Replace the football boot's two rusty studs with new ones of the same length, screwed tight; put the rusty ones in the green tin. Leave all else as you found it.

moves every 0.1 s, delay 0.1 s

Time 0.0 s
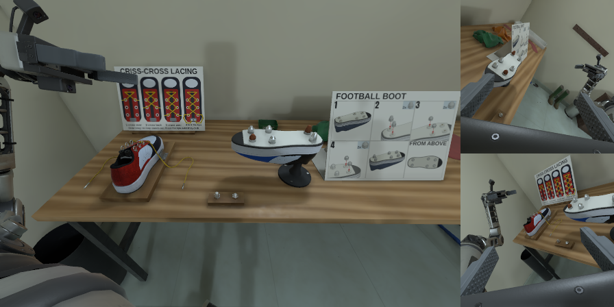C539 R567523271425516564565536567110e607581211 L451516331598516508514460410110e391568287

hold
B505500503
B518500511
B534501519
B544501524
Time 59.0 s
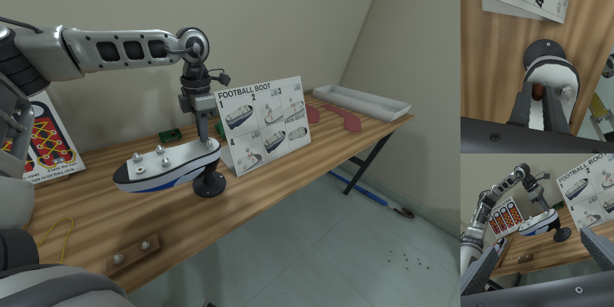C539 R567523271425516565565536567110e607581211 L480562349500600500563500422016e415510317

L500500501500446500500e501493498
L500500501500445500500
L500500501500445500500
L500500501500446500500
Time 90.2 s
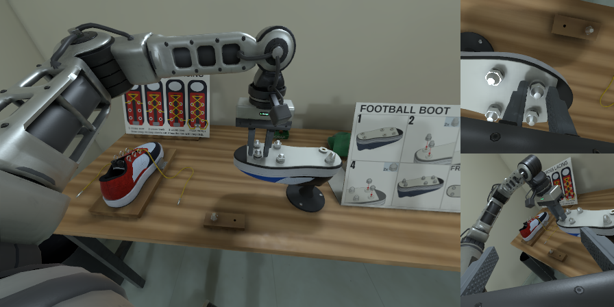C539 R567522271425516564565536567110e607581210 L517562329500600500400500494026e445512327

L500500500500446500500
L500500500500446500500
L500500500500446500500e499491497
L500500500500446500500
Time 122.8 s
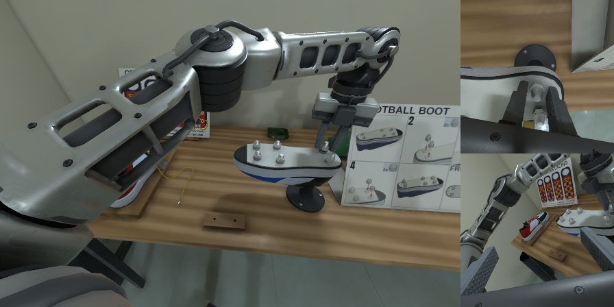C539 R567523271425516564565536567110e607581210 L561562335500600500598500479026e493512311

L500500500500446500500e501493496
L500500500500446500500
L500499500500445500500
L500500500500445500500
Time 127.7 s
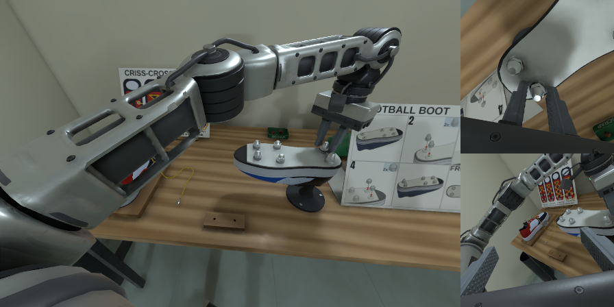C539 R567523271425516564565536567110e607581210 L561563335500600500442500581026e494517313

L500500500500446500500
L500500500500444500500
L500500500500443500500
L500500500500443500500
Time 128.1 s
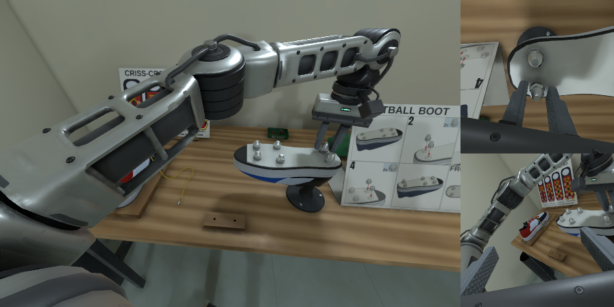C539 R567523271425516565565536567110e607582210 L561563335500600500401500516026e494516312

L500500500500443500500
L500500500500444500500
L500499500500444500500
L500500500500443500500
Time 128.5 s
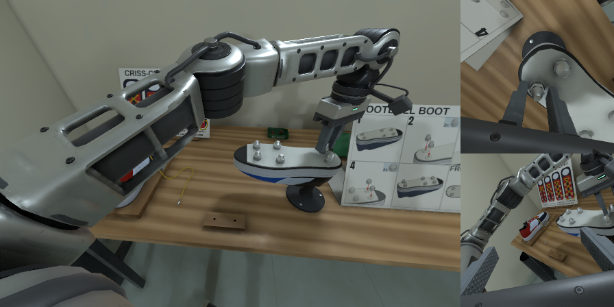C539 R567523271425516564565536567110e607582210 L561563335500600500416499446026e494515312

L500500500500443500500
L500500500500444500500
L500500500500444500500
L500500500501443500500
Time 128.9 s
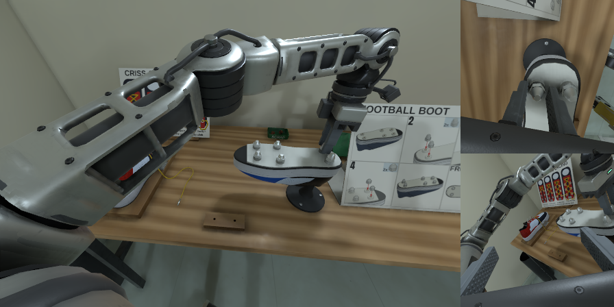C539 R567523271425516564565536567110e607581210 L561563335500600499494499400026e493514312

L500500500501443500500
L500500500500444500500e500494497
L500500500500444500500
L500500500500443500500
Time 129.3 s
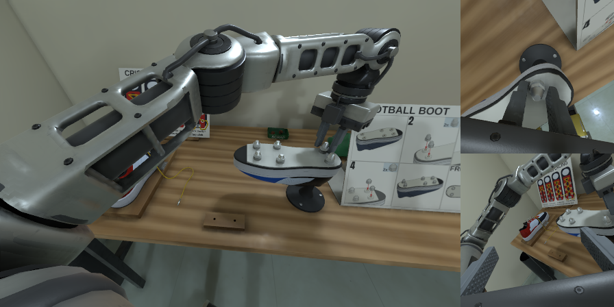C539 R567523271425516565565536567110e607581210 L561563335500600500563500422026e493513312

L500500500500443500500
L500500500500447500500
L500500500500467500500
L500500500500488500500
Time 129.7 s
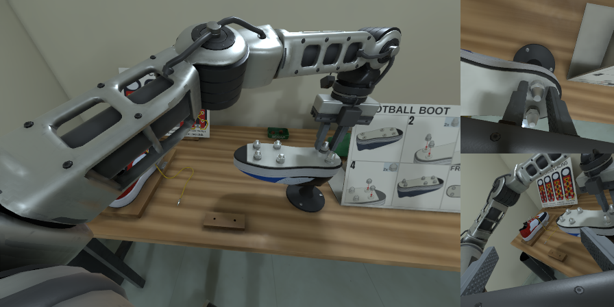C539 R567522271425516564565536567110e607581210 L561563335500600500600500499026e494511311

hold
L500500500500500500474
hold
L500500500
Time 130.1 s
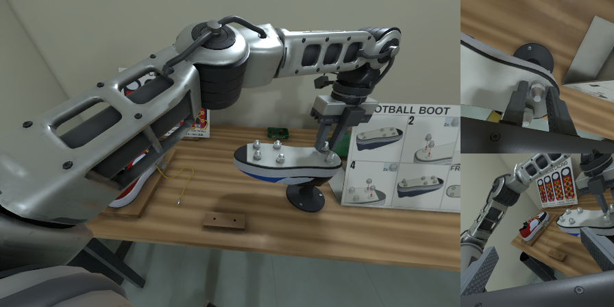C539 R567522271425516564565536567110e607581210 L561563335500600500600500504016e494511311

hold
L500500500500504500500
L500500500500523500500
L500500500500544500500
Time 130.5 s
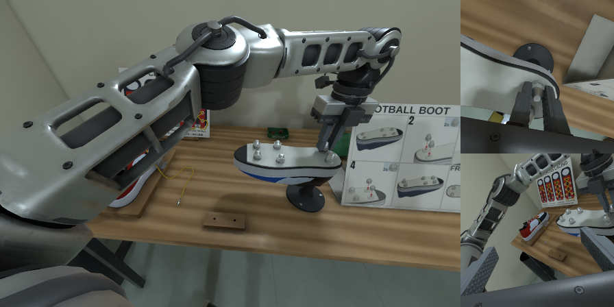C539 R567522271425516564565536567110e607581210 L561563335500600500599500490016e494511311

L500500500500555500500
L500500500500556500500
L500500500500556500500
L500500500500557500500
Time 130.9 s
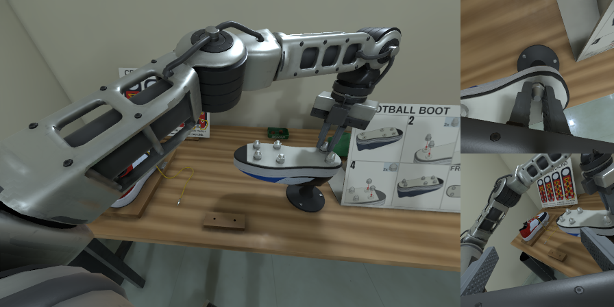C539 R567522271425516564565536567110e607581210 L561563335500600500561500420016e493513312

L500500500500557500500
L500500500500557500500
L500500500500556500500
L500500500500556500500
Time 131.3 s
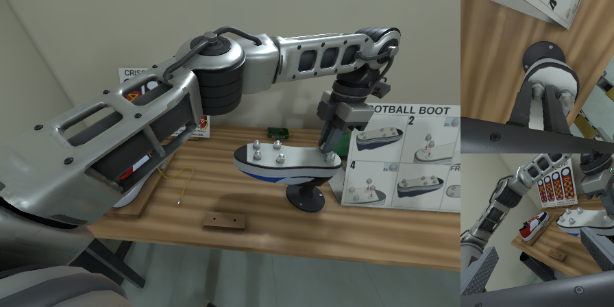C539 R567522271425516564565536567110e607581210 L561563335500600500491500400016e493514312

L500500500500557500500
L500500500500557500500
L500500500500556500500
L500500500500556500500
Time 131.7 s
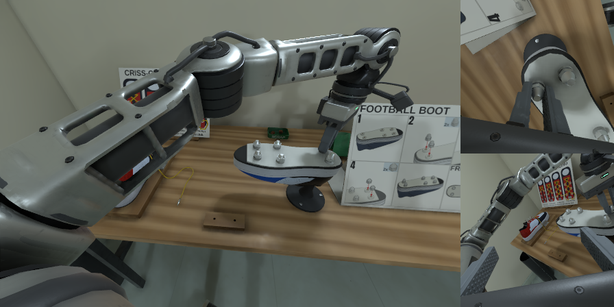C539 R567522271425516564565536567110e607581210 L561563335500600500414500448016e493515313

L500500500500557500500
L500500500500557500500
L500500500500557500500
L500500500500557500500
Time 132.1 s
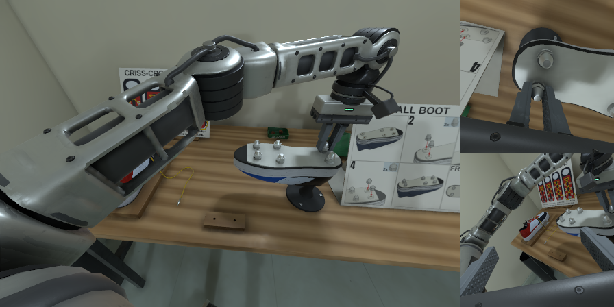C539 R567522271425516564565536567110e607581210 L561563335500600500404500529016e493516313

L500500500500556500500
L500500500500552500500
L500500500500534500500
hold
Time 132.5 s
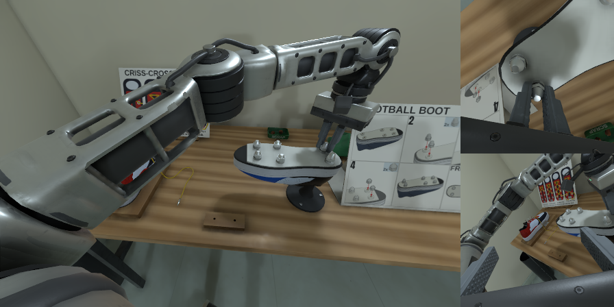C539 R567522271425516564565536567110e607581210 L561563335500600500446500584016e494517313

hold
hold
L500500500500500500510
hold
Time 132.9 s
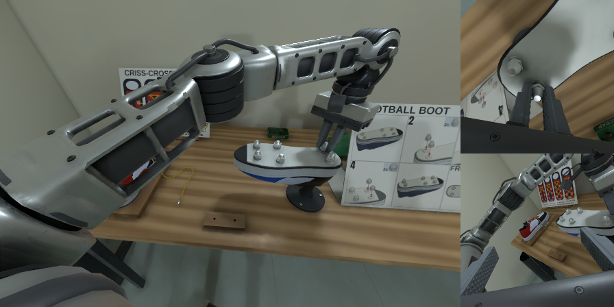C539 R567522271425516564565536567110e607581210 L561563335500600500447500585019e494517313

hold
hold
L500500500500487500500
L500500500500465500500
L500500500500450500500e499494499
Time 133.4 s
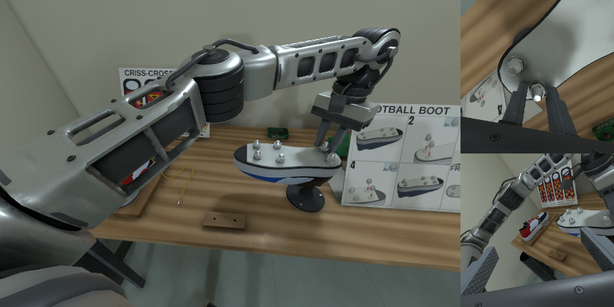C539 R567522271425516564565536567110e607581210 L561563335500600500436500576026e494517313

L500500500500445500500
L500499500500443500500
L500500500500443500500
L500500500500443500500
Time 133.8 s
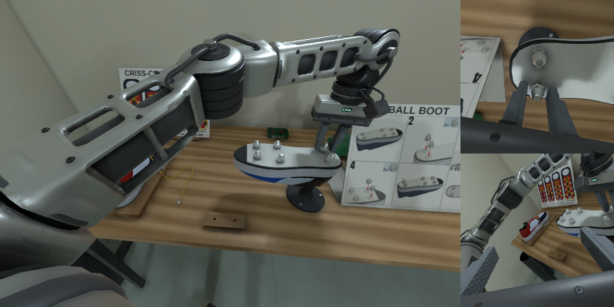C539 R567523271425516565565536567110e607581210 L561563335500600500400500505026e493515312

L500500500500444500500
L500500500500444500500
L500500500500443500500
L500500500500443500500
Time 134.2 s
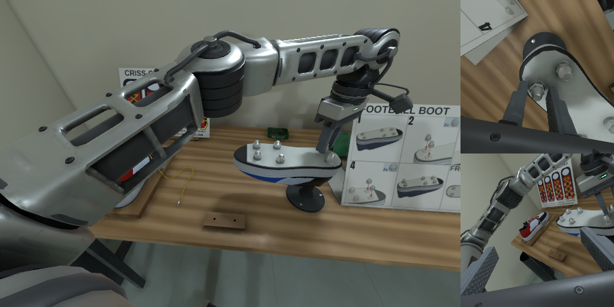C539 R567523271425516564565536567110e607581210 L561563335500600500422500437026e493515312

L500500500500444500500
L500500500500444500500
L500500500500443500500
L500500500500443500500
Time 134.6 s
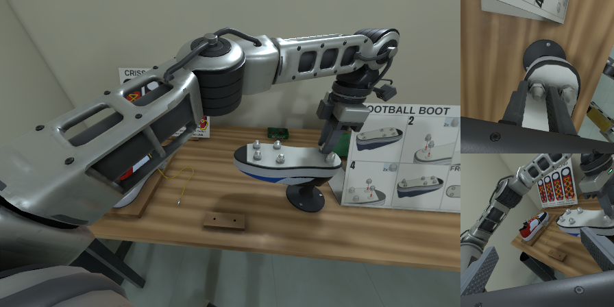C539 R567523271425516564565536567110e607581210 L561563335500600500505500400026e493514312

L500500500500444500500
L500500500500444500500
L500500500500443500500
L500500500500443500500
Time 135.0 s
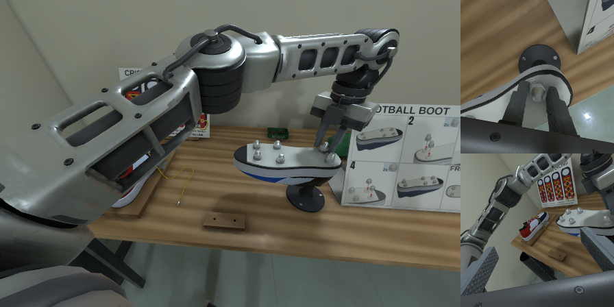C539 R567523271425516564565536567110e607581210 L561563335500600500577500437026e493513312

L500500500500443500500e501494497
L500500500500456500500
L500499500500478500500
hold
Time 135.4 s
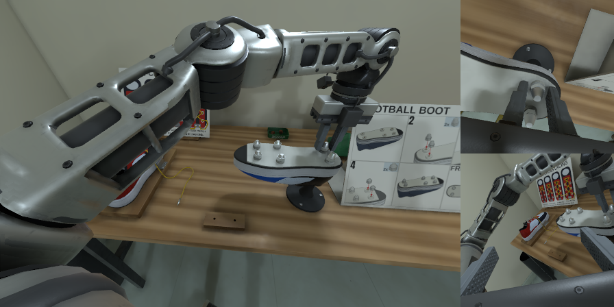C539 R567522271425516564565536567110e607581210 L561563335500600500600500502026e493511311

hold
L500500500500501500474
hold
hold
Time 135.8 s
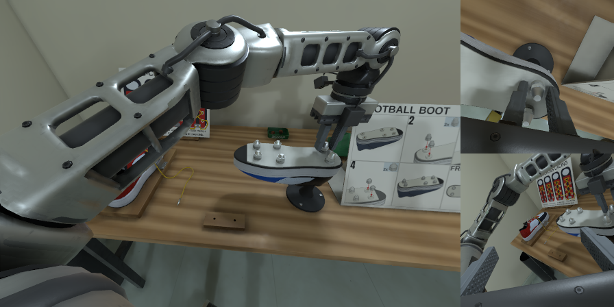C539 R567522271425516564565536567110e607581210 L561563335500600500600500503016e493511311

hold
L500500500500512500500
L500501500500534500500
L500501500500550500500
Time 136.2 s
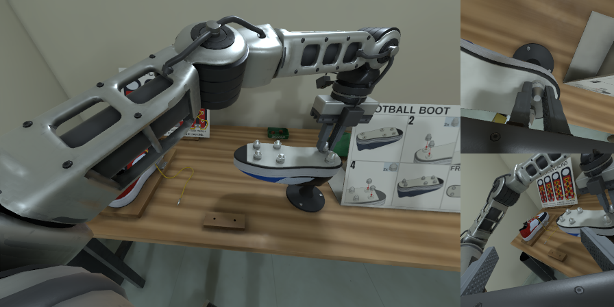C539 R567522271425516564565536567110e607581210 L561563335500600500598500481016e493511311

L500501500500555500500
L500501500500556500500
L500501500500556500500
L500501500500556500500
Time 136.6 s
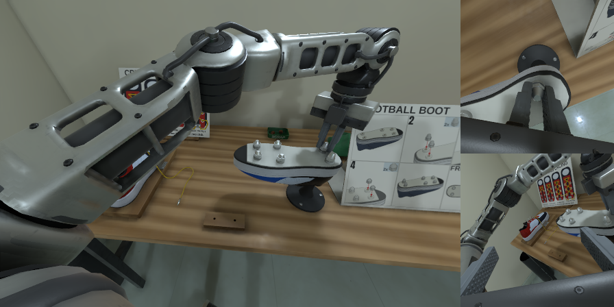C539 R567522271425516565565536567110e607581210 L561563335500600500561500421016e493512312

L500501500500556500500
L500501500500556500500
L500501500500556500500
L500501500500556500500
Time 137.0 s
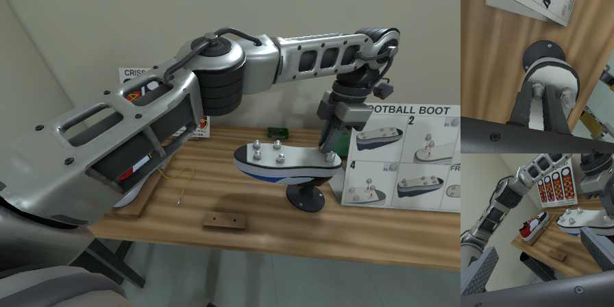C539 R567522271425516564565536567110e607581210 L561563335500600500473500404016e493514312

L500501500500556500500
L500501500500556500500
L500501500500556500500
L500501500500556500500
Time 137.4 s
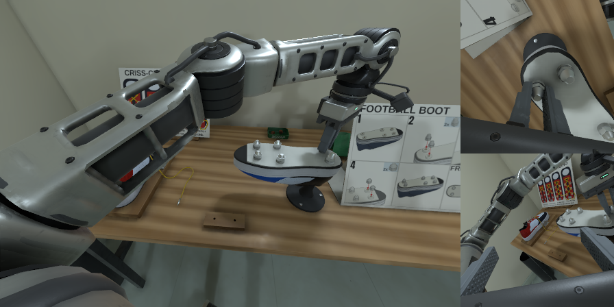C539 R567522271425516564565536567110e607581210 L561563335500600500411500455016e493516312

L500501500500556500500
L500501500500556500500
L500500500500556500500
L500500500500550500500
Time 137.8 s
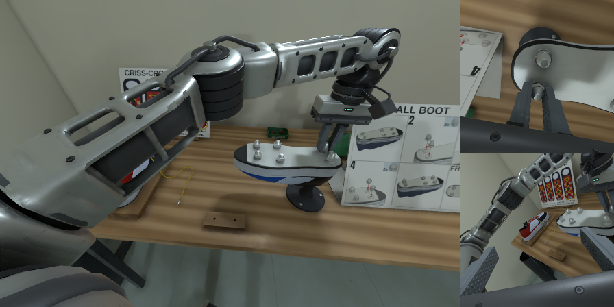C539 R567522271425516564565536567110e607581210 L561563335500600500406500535016e493516313

L500500500500539500500
L500500500500525500500
L500500500500513500500
hold
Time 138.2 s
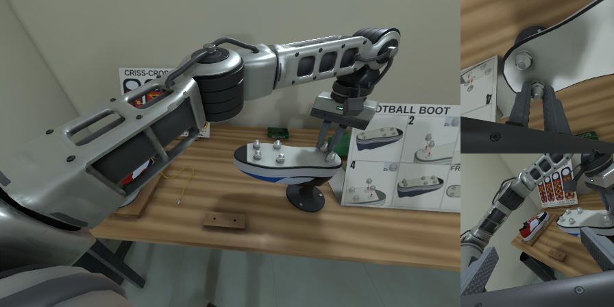C539 R567522271425516564565536567110e607581210 L561563335500600500425500566017e493517313

hold
L499500500500502500510
L499500500500502500509
L500500500
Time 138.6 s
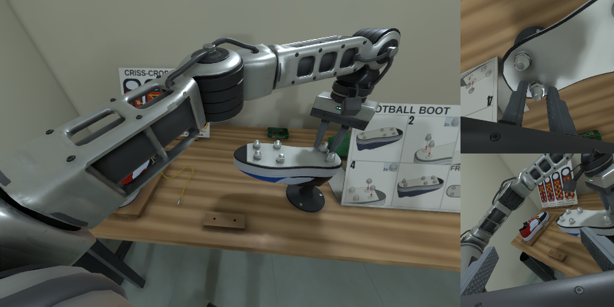C539 R567522271425516564565536567110e607581210 L561563335500600500427500568025e493517313

hold
L500498500500500500503
L500487500
L500474500501499499510
